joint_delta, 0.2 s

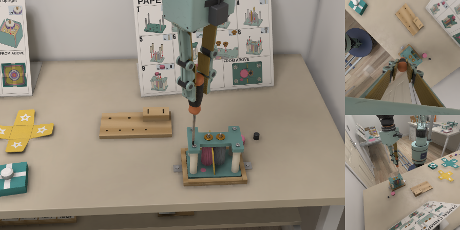R joints 52 27 96 0 58 -92, 489 -596 286, 0 0 -100, 63 -77 0, 29. Torso joints 46. Base. Camera -322 -510 869, 77 -3 -63, -5 -100 0

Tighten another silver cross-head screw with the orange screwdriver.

R498502505500494716491 B500500500
